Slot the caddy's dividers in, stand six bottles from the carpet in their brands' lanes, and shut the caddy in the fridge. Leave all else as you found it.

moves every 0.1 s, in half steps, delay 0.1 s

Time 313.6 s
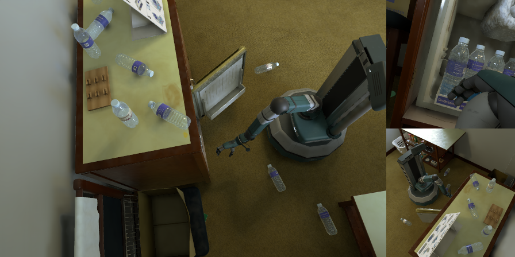C569 R512936360467585460407463499074t515502624i521591626m504591625e589821397

R574520465554456496500
R572522465552454496500
R572522465550452496500
R573522467548450498500
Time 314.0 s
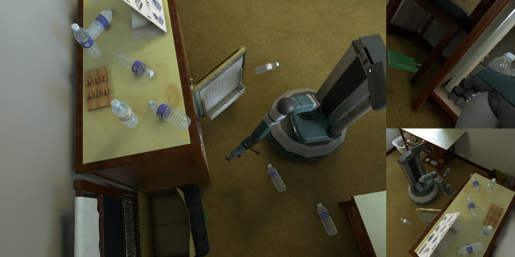C569 R528941354478597488414475455074t515502624i521591626m504591625e595816393

R573522467546448499500
R571522467544446499500
R571522469542446499500
R571524469538444499500
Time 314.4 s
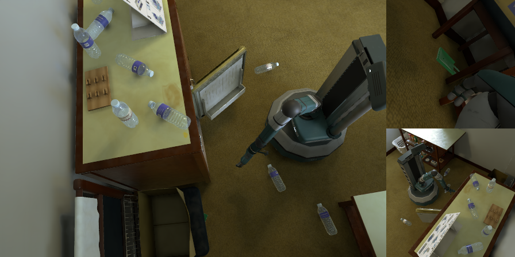C569 R543946349477596513440497420074t515502624i521591626m504591625e600815387

R573524471538444499500
R571524471536442500500
R569522474534440500500
R572522475532440500500
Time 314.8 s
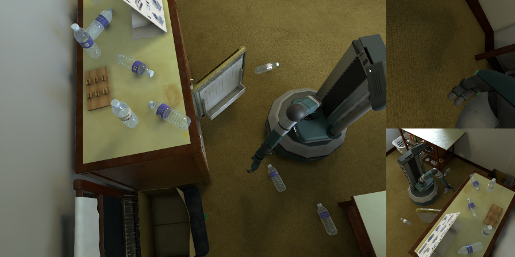C569 R558951344467590528479522405074t515502624i521591626m504591625e605815381

R572522475530440500500
R570522476530438498500
R568522478530438498500
R568522478528438499500
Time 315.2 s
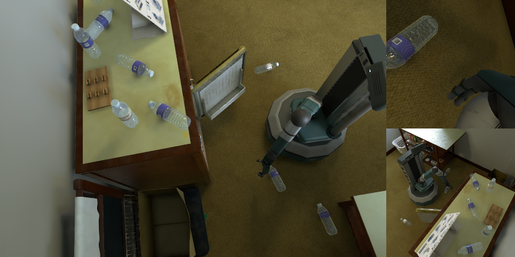C569 R572955340453583530523544413074t515502624i521591626m504591625e610817374

R568522480526438499500
R568520480524436499500
R568520482524436497500
R566520482522436497500
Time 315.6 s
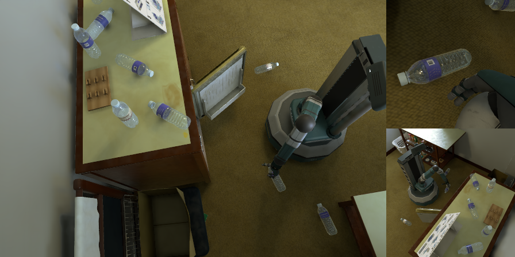C569 R586960335441579519559558443074t515502624i521591626m504591625e616820366

R564520482522436495500
R564522482522436495500
R565520484521434493500
R561520485519436494500
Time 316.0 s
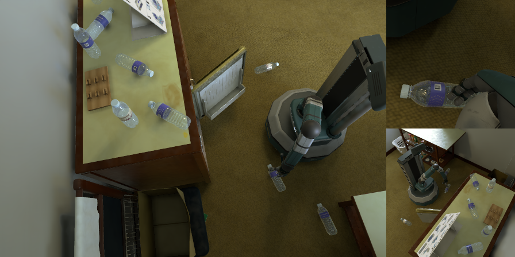C569 R600965331438579502578561488074t515502624i521591626m504591625e623824359

R555518485517440494500
R549516488515448494500
R535510492511462495500
R522508495507476495500
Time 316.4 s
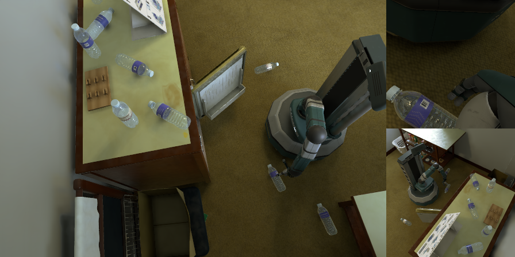C569 R612968328445582487577557529074t515502624i521591626m504591625e630828354

R510504497504488498500
hold
R500500500500500500500
hold
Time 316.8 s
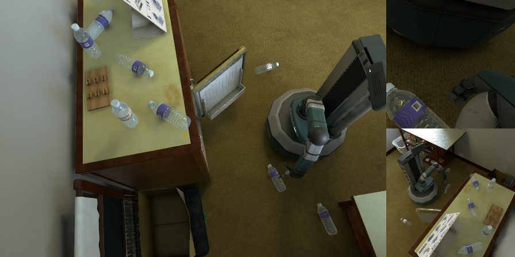C569 R614969327447583485575555537074t515502624i521591626m504591625e631828353

R498500500i500501500m500501500
R496506500
R494516499500502500500
R488528499500504500500
R484540500500506500500
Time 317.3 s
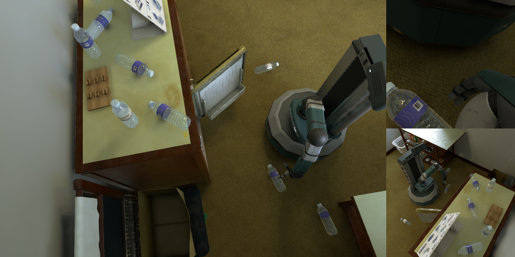C569 R612973327447583486576555536074t515502624i521592626m504592625e629831352

R482550500500506500500
R480554498498506500500
R478552499498506500500
R478546499500506500500
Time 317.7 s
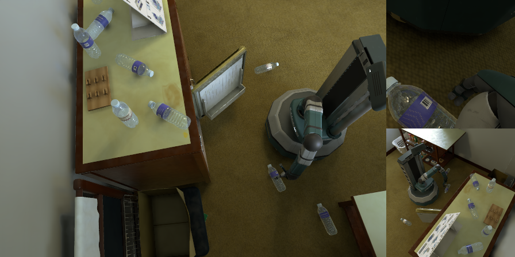C569 R608984327446583488577555532074t515502624i521592626m504592625e625841348

R479536496500504500500
R483528496500504500500
R488520497
R492512499498502500500
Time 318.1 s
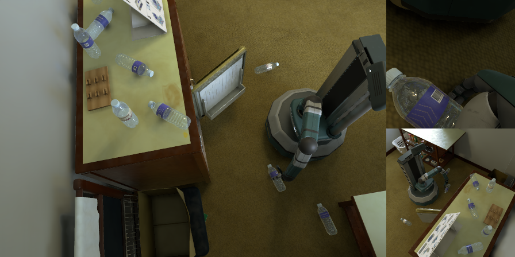C569 R604991326446583490578554530074t515502624i521592626m504591625e621848346

hold
R498506498i500499500
R500506498i500498500
hold
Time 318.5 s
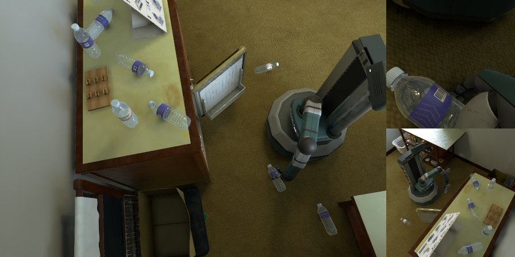C569 R604991327446583491578554530075t515502624i520594625m504592625e621848346

Rt500506500i501493500m500495500
hold
Rt500506500i501492501m500495500
Rt500505500i500493500m500495500
R502500498500500500500t500505500m500500501
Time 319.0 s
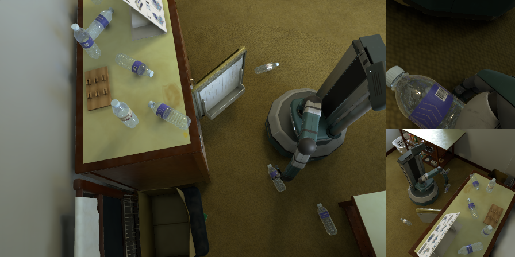C569 R603991326446583490578555529064t515508624i521587625m504587625e621849346

Rt500505500i499500500m500501500
Rt500511499i500493500m500497499
Rt501523497i500485499m500492499
Rt502533494i500477497m500487498
